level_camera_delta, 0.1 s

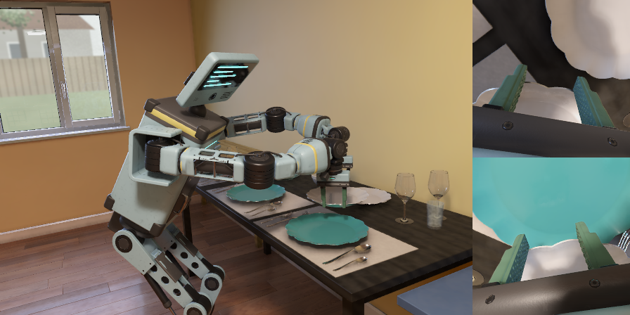R 324 466 1298, 3 100 5, -94 1 35, 59. L 405 465 1536, -2 100 -5, 94 0 -33, 59. Base. Camera 566, -1 21 98, 100 7 0

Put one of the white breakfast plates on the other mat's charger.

R475496453504493499499 L462497432496496501499 B500500500
